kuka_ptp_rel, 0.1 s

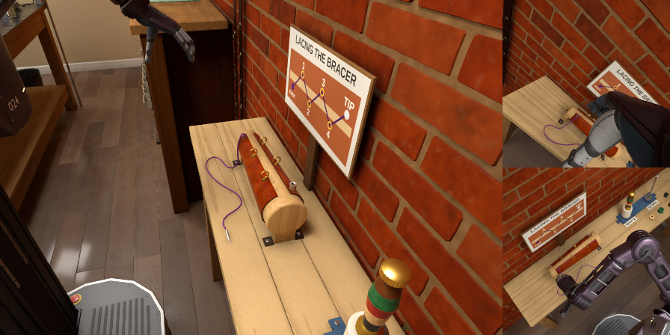R joints 133 -1 -111 110 88 -68 110, 415 120 324, 0 0 -100, 100 0 0, 81, tips 13 -10 103, 18 89 104, 3 90 105, -11 90 102, -24 88 86. Torso joints 751. Base. Camera 399 -661 568, 22 77 -60, 96 -27 1

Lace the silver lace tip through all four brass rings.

PTP_REL {A1 -0.15, A2 0.36, A3 -0.23, A4 -0.02, A5 -0.21, A6 0.14, A7 -0.32}
